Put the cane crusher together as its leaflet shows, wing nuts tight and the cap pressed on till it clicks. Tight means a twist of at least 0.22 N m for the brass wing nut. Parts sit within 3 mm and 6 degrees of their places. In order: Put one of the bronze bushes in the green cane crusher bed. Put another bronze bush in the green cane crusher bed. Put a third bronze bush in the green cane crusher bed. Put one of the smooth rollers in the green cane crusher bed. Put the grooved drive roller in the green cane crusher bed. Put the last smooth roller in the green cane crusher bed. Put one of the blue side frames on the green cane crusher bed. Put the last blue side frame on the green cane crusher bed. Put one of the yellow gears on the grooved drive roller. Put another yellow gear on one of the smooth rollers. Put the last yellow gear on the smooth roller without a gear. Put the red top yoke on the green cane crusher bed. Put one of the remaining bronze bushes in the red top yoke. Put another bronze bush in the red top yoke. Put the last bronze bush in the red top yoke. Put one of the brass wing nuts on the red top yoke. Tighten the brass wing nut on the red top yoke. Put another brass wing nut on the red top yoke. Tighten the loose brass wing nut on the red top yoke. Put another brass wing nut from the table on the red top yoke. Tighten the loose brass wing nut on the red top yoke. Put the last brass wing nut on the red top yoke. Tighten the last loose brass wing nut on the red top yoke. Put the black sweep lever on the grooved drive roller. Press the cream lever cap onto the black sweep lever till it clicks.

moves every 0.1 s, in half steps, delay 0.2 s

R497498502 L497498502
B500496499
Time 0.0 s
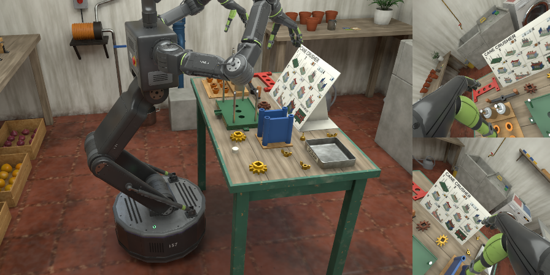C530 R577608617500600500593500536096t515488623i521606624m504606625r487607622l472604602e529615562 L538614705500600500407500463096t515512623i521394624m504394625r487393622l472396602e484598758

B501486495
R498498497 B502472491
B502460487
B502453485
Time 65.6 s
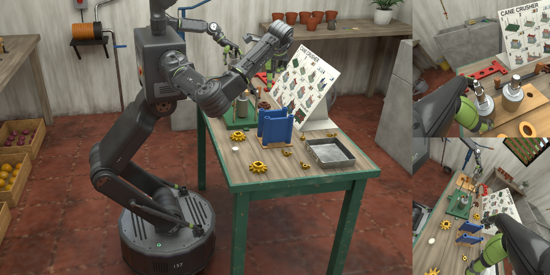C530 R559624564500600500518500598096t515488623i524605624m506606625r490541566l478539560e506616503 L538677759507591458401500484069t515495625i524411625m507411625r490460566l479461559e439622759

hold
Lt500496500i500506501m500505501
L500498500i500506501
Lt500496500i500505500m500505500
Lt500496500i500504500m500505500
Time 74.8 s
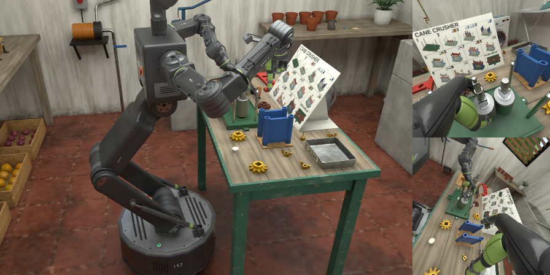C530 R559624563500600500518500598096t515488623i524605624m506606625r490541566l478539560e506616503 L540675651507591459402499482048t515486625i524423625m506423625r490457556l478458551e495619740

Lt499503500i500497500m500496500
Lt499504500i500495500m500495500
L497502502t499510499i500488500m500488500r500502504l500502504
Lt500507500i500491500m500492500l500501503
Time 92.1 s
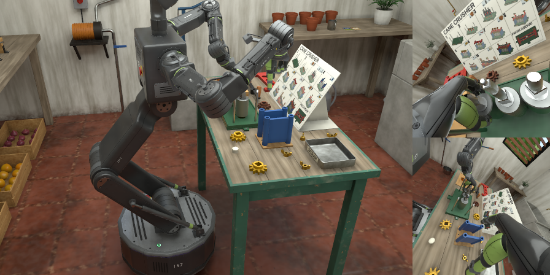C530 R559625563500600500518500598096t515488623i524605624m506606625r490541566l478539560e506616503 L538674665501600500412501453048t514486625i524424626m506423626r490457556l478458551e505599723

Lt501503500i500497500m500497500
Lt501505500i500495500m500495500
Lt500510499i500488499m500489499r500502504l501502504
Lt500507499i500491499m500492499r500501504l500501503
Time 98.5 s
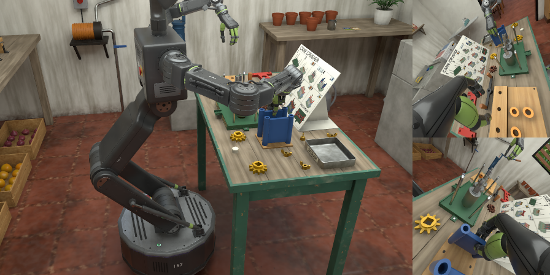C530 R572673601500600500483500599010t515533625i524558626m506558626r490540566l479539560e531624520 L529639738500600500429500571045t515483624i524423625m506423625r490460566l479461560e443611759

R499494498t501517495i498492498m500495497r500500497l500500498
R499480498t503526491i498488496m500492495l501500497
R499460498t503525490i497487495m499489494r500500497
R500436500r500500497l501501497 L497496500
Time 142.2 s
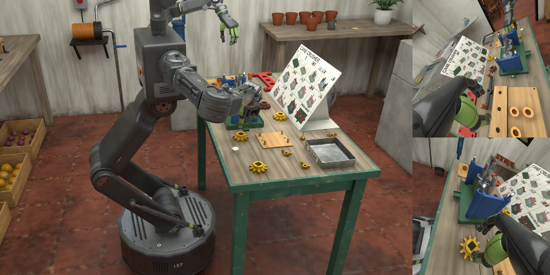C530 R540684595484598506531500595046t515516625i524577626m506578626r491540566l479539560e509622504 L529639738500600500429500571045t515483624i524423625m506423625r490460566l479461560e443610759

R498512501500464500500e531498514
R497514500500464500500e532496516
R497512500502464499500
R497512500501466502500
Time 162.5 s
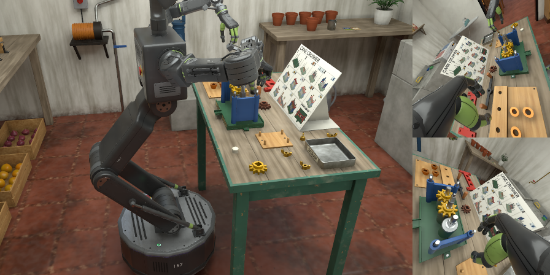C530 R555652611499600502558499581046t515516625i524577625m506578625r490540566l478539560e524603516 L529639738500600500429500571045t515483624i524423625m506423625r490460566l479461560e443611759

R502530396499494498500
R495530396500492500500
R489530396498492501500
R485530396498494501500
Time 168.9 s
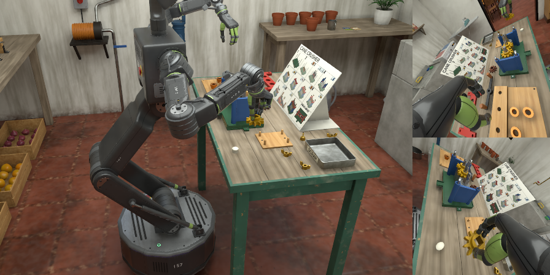C530 R548657571500600500550500587029t515524624i524568625m506569625r490542556l478541551e488629497 L529639738500600500429500571045t515483624i524423625m506423625r490460566l479461560e443611759

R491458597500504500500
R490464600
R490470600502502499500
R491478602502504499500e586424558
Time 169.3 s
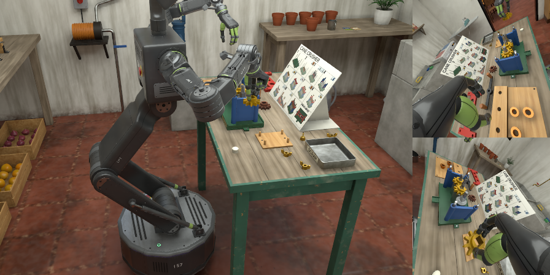C530 R546648593500600499552501586029t515524624i524568625m506569625r490542556l478541551e507615503 L529639738500600500429500571045t515483624i524423625m506423625r490460566l479461560e443611759

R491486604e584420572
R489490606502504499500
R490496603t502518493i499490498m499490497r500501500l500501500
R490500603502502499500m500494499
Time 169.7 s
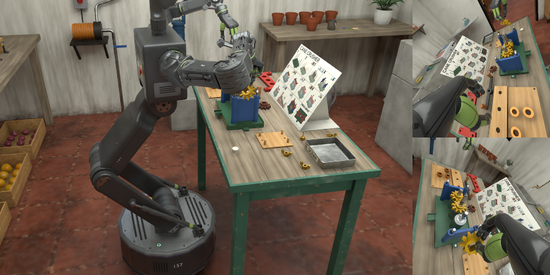C530 R543644616500600500553500585000t516548617i522557622m506556620r490542556l478541551e525598518 L529639738500600500429500571045t515483624i524423625m506423625r490460566l479461560e443611759

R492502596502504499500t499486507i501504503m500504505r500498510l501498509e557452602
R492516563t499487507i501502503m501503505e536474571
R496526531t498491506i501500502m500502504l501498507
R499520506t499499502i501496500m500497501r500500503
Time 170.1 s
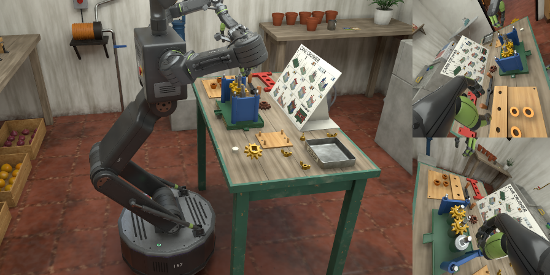C530 R541646636500600500555500584002t516541622i523559625m506557624r490540563l479539558e537589539 L529639738500600500429500571045t515483624i524423625m506423625r490460566l479461560e443611759

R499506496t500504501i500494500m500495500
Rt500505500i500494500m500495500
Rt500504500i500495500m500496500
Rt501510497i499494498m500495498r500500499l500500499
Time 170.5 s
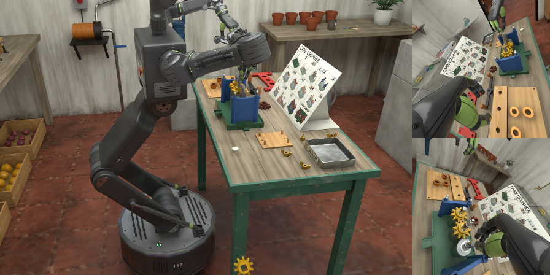C530 R541649637500600501555500584000t515541625i524554626m506553625r490540566l479539560e539590540 L529639738500600500429500571045t515483624i524423625m506423625r490460566l479461560e443611759

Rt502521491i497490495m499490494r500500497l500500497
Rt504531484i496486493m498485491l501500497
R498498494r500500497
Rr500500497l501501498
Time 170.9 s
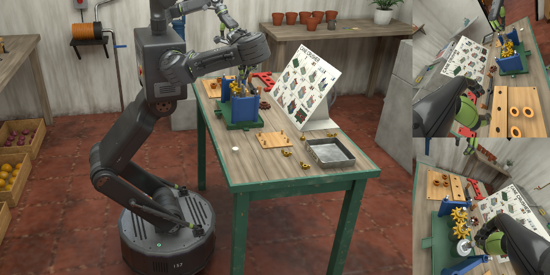C530 R541649637500600500555500584000t515545623i523551625m506550624r490540564l479539557e539590540 L529639738500600500429500571045t515483624i524423625m506423625r490460566l479461560e443611759

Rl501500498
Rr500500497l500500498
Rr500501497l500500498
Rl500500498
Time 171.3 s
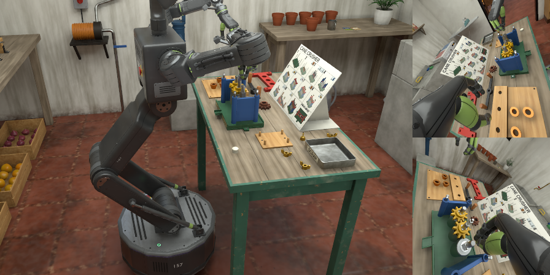C530 R541649636500600500555500584000t516546623i525551625m507549624r490540561l479539555e539590540 L529639738500600500429500571045t515483624i524423625m506423625r490460566l479461560e443611759

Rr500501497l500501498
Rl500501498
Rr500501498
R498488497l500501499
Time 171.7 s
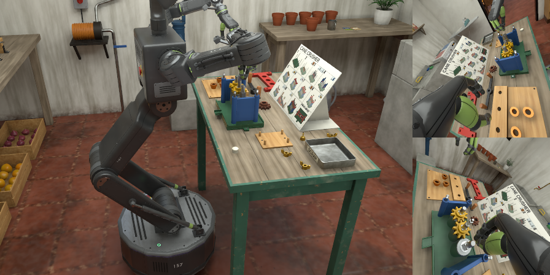C530 R541649636500600500555500584000t516546623i525551625m507549624r490541558l478540552e539590540 L529639738500600500429500571045t515483624i524423625m506423625r490460566l479461560e443611759

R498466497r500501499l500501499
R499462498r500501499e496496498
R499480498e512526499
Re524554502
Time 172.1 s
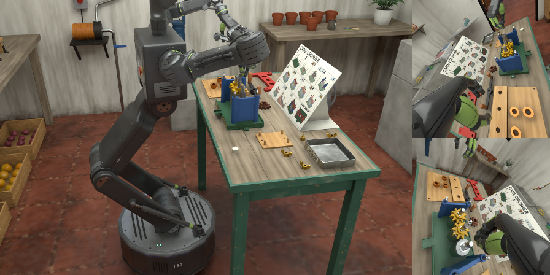C530 R541644636500600501555500584000t516546623i525551625m507549624r490542556l478542551e538589539 L529639738500600500429500571045t515483624i524423625m506423625r490460566l479461560e443611759

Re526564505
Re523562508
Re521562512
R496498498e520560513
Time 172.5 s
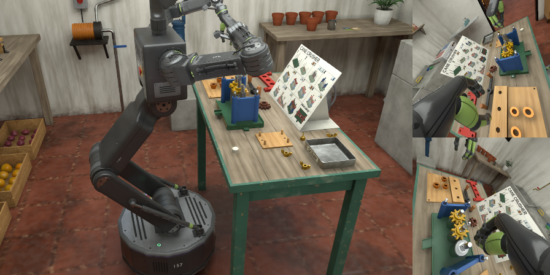C530 R541643636500600501555500583000t516546623i525551625m507549624r490543556l478542551e543601540 L529639738500600500429500571045t515483624i524423625m506423625r490460566l479461560e443611759

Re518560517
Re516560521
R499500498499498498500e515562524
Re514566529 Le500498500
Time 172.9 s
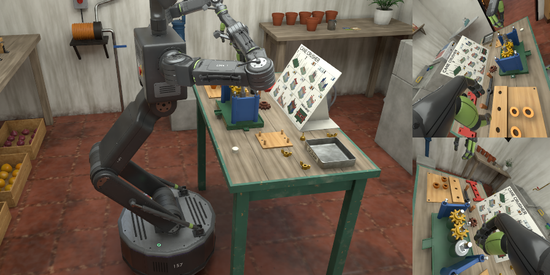C530 R541643636500600501555499583000t516546623i525551625m507549624r490543556l478542551e547615543 L529639738500600500429500571045t515483624i524423625m506423625r490460566l479461560e443611759

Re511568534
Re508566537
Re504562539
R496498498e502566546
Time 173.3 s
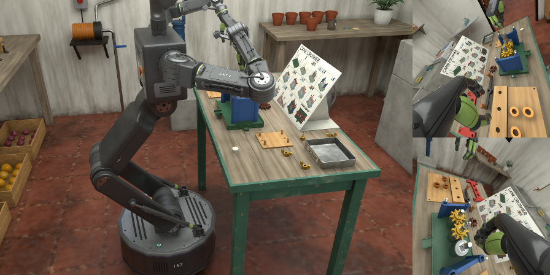C530 R541643636500600500555499584000t516546623i525551625m507549624r490543556l478542551e549629550 L529639738500600500429500571045t515483624i524423625m506423625r490460566l479461560e443611759

Re500566550
R500484490498502501500t502523488i496490495m498490494e501534534
R504452475498504501500t500504496i499501499m499503498r500499504l500499501e506480508
R506448451500506500500t499481501i501520502m499521502r500498508l501498505e501468474
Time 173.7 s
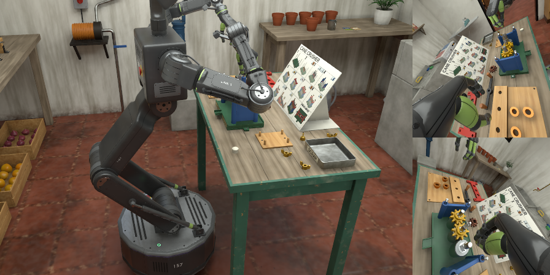C530 R541642636500600500555500583000t516546623i524551625m507549624r490543556l478542551e549641558 L529639738500600500429500571045t515483624i524423625m506423625r490460566l479461560e443611759

R508486421500506500500t499475502i500524501m500522501r500498506l501497506
R511520402500506500500t499473503i500520501m501521502l501499507
R513530395500508500500t499482501i499511499m499512500r500500502
R515532396500508500500r500500502
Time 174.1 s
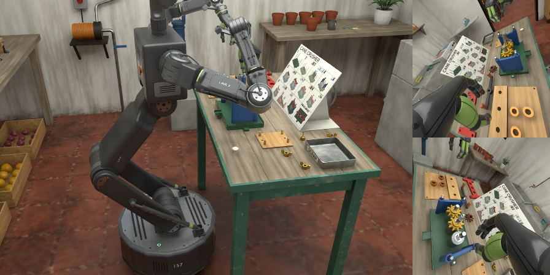C530 R544638621500600500559500581032t515525625i525573626m507571625r490540563l479539557e545640545 L529639738500600500429500571045t515483624i524423625m506423625r490460566l479461560e443611759

R514532399500506500500l500500501
R510528407500506500500m500501500r500500502e403504395
R509524418498506501500
R508522431498504501500
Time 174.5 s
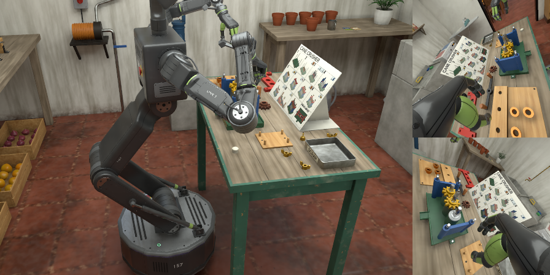C530 R547645599500600501563499577046t515516625i524577625m506577625r490540565l479539559e526643519 L529639738500600500429500571045t515483624i524423625m506423625r490460566l479461560e443611759

R508520437500504500500e416480441
R505518444500504500500e436514468
R504518445e458554497
R502518443500504500500e467574512
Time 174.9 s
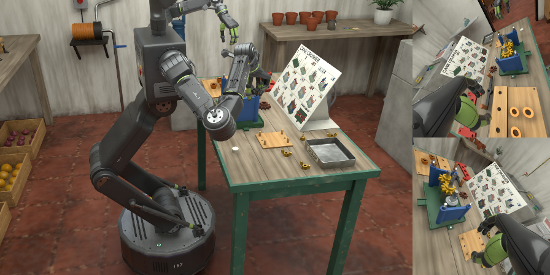C530 R549650585500600501566499575046t515516625i524577625m506577625r490540566l479539559e509641507 L529639738500600500429500571045t515483624i524423625m506423625r490460566l479461560e443610759

R498522431500506500500e458580517
R491530414498506501500e434574512
R479536406498508501500e415558507
R468536404498508501500e412558513
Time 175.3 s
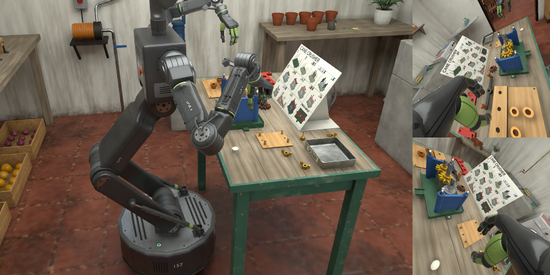C530 R549655570500600501569499573046t515516625i524577625m506577625r490540566l479539559e498658509 L529639738500600500429500571045t515483624i524423625m506423625r490460566l479461560e443611759

R456536408498508501500
R448534414498508501500
R440534420498506501500
R432534426500506503500
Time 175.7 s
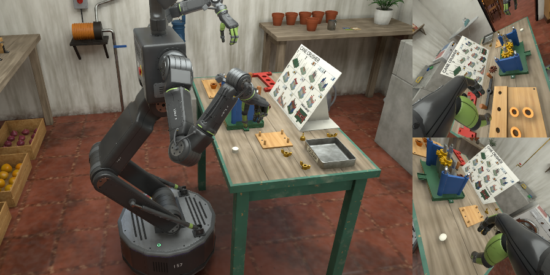C530 R541663549501600501573499568046t515516625i524577625m506577625r490540566l479539559e479671515 L529639738500600500429500571045t515483624i524423625m506423625r490460566l479461560e443611759

R428534427500506503500
R427532430498506501500
R426534431500506500500
R426534431501508502500
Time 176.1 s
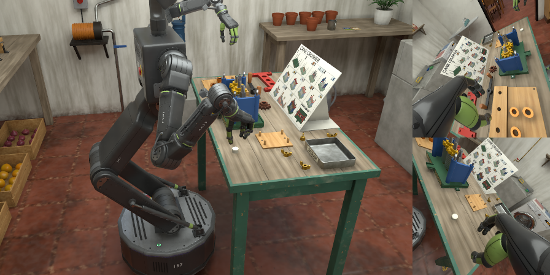C530 R526670533501600500577499564046t515516625i524577625m506577625r490540566l479539559e463679523 L529639738500600500429500571045t515483624i524423625m506423625r490460566l479461560e443611759

R426534431e425496527
R427536430501506502500e405474517
R428536431501508502500e394456512
R431536434501508502500e398444511
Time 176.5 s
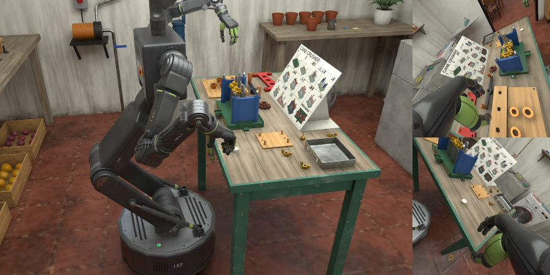C530 R510678517501600501580499560046t515516625i524577625m506577625r490540566l479539559e445678529 L529639738500600500429500571045t515483624i524423625m506423625r490460566l479461560e443611759

R448540451498506501500e428458514
R476542475e469490518
R494534492
hold
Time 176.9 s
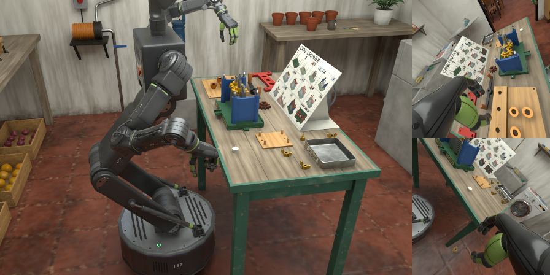C530 R498687507500600500582500557046t515516625i524577625m506577625r490540566l479539559e430670532 L528639738500600500429500571045t515483624i524423625m506423625r490460566l479461560e443611759

hold
hold
hold
hold
R504500502
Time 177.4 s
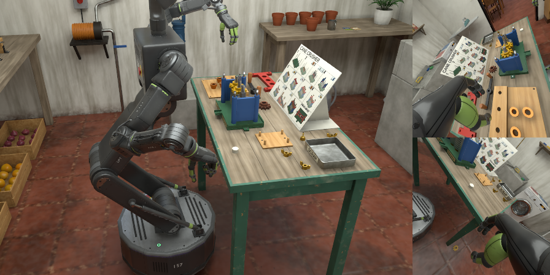C530 R498688506500600500582500557046t515516625i524577625m506577625r490540566l479539559e430671533 L528639738500600500429500571045t515483624i524423625m506423625r490460566l479461560e443611759

hold
R504500502
hold
hold
hold
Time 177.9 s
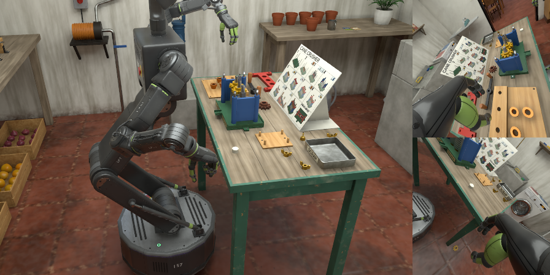C530 R499689507500600500582500557046t515516625i524577625m506577625r490540566l479539559e430671533 L528639738500600500429500571045t515483624i524423625m506423625r490460566l479461560e443611759

B499499501
B495496505
B490491511
B485486517
B480482522
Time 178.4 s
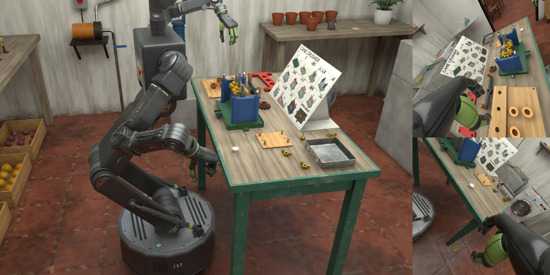C530 R499688507500600500582500558046t515516625i524577625m506577625r490540566l479539559e430671530 L527639738500600499429500570045t515483624i524423625m506423625r490460566l479461560e439611756

B475478528
B471474533
B467470537
B463466541
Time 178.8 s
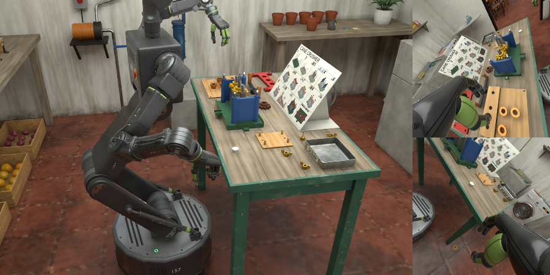C530 R501689499500600500577500564046t515516625i524577625m506577625r490540566l479539559e431671517 L512639732500600500424500565045t515483624i524423625m506423625r490460566l479461560e422611743

B460463545
B457460549
B455457552
B452454555
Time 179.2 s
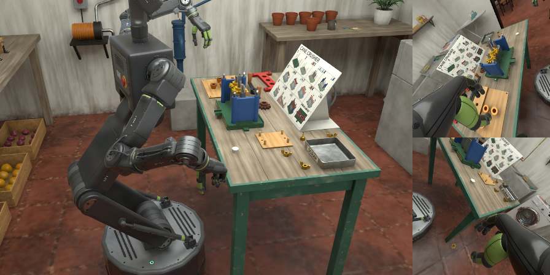C530 R506689488500600500568500573046t515516625i524577625m506577625r490540566l479539559e434671495 L486639720500600500416500554045t515483624i524423625m506423625r490460566l479461560e395611718

B451453556
B450452558
B448451559
B447450560
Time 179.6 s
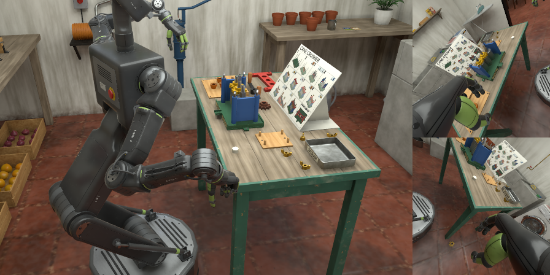C530 R515689473500600500555500583046t515516625i524577625m506577625r490540566l479539559e443671468 L456639698500600500408500539045t515483624i524423625m506423625r490460566l479461560e366611681

B448449561
B448450560
B448451559
B449452558
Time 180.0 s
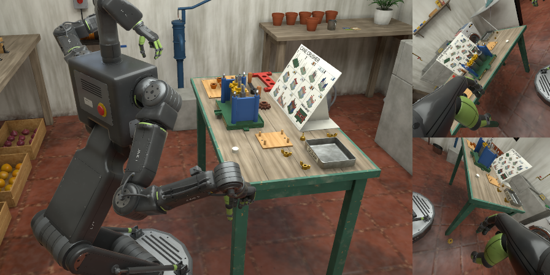C530 R526688460500600500539500592046t515516625i524577625m506577625r490540566l479539559e457671442 L428639671500600500402500522045t515483624i524423625m506423625r490460566l479461560e343611637

B452454556
B454456553
B456458550
B459462546
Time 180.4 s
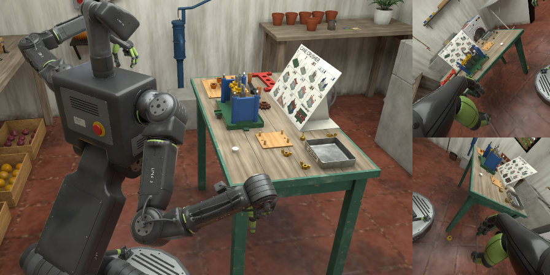C530 R540689449500600500522500597046t515516625i524577625m506577625r490540566l479539559e475671420 L406639640500600500400500505045t515483624i524423625m506423625r490460566l479461560e328611593

B463465543
B466468539
B469471535
B473476530
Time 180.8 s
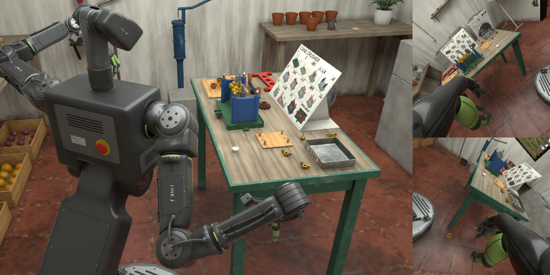C530 R552689442500600500509500600046t515516625i524577625m506577625r490540566l479539559e491671405 L394639613500600500400500491045t515483624i524423625m506423625r490460566l479461560e323611557

B478480525
B483485519
R498498504500500500500 B488489514
B492493509
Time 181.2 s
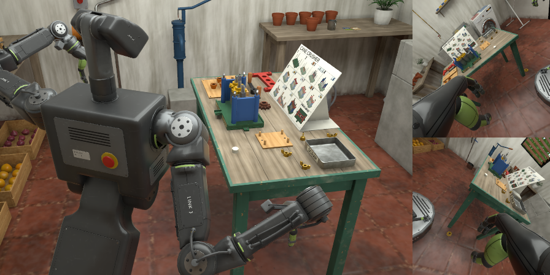C530 R561689439500600500500500600046t515516625i524577625m506577625r490540566l479539559e501671397 L388638595500600500402500482045t515483624i524423625m506423625r490460566l479461560e322611536

hold
hold
hold
hold
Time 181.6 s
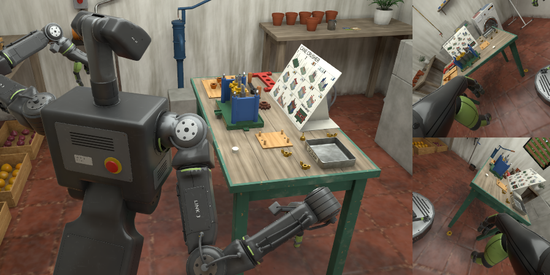C530 R563689438500600500498500600046t515516625i524577625m506577625r490540566l479539559e503671396 L387639590500600500402500480045t515483624i524423625m506423625r490460566l479461560e322611531

hold
hold
hold
hold
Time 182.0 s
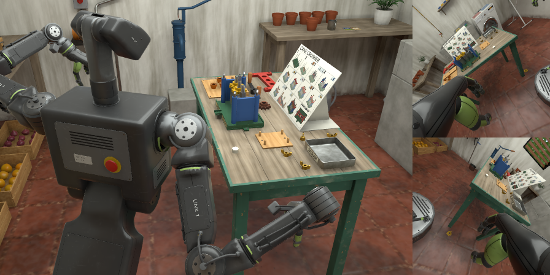C530 R562689438500600500498500600046t515516625i524577625m506577625r490540566l479539559e503671396 L386639591500600500402500480045t515483624i524423625m506423625r490460566l479461560e322611531

hold
R501500502 L501502502
R501506502e500508500 L501506502e500508500
R501514502e500516500 L501514502e500514500
R501520502e500522500 L501520502e500522500
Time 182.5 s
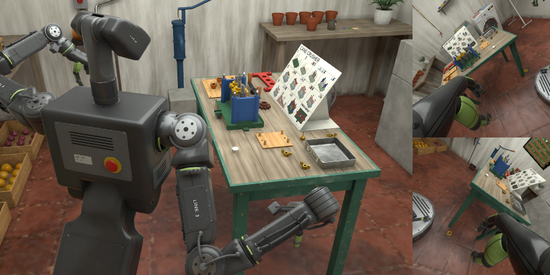C530 R562689438500600500498500600046t515516625i524577625m506577625r490540566l479539559e503672396 L386639591500600500402500480045t515483624i524423625m506423625r490460566l479461560e322611531

R501526502e500528500 L501526502e500528500
R501534502e500534500 L501534502e500536500
R501540502e500540500 L501540502e500540500
R500544500e497542500 L501546502e499542498
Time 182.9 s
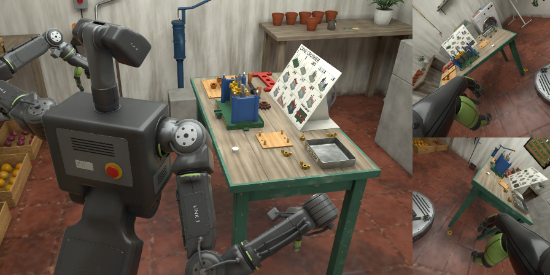C530 R562695439500600500498500600046t515516625i524577625m506577625r490540566l479539559e503678396 L386645591500600500402500480045t515483624i524423625m506423625r490460566l479461560e322617531

R500550500e496544501 L501550502e499544498
R501548502e497544502 L501546502e499544498
R501540502e500542500 L501542502e500540500
R501540502e500542500 L501542502e500542500
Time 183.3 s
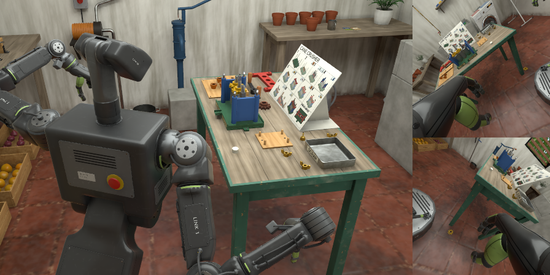C530 R562706438500600500498500600046t515516625i524577625m506577625r490540566l479539559e502687396 L386656591500600500402500480045t515483624i524423625m506423625r490460566l479461560e321627531

R501540502e500542500 L501540502e500542500
R501540502e500540500 L500540503e500540500
R501538502e500540500 L501538502e500540500
R501540502e500540500 L501540502e500540500
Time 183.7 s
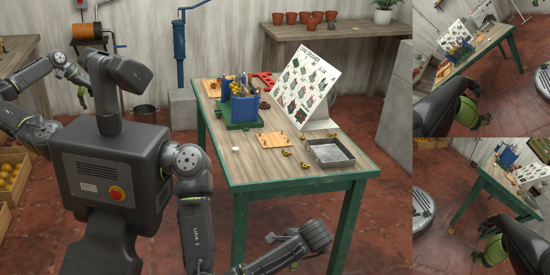C530 R562715438500600500498500600046t515516625i524577625m506577625r490540566l479539559e502696396 L386665591500600500402500480045t515483624i524423625m506423625r490460566l479461560e321636531

R501538502e500540500 L501540502e500540500
R501540502e499540498 L501540502e500540500
R501540502e500540500 L501540502e500540500
R501538502e500540500 L501538502e500540500
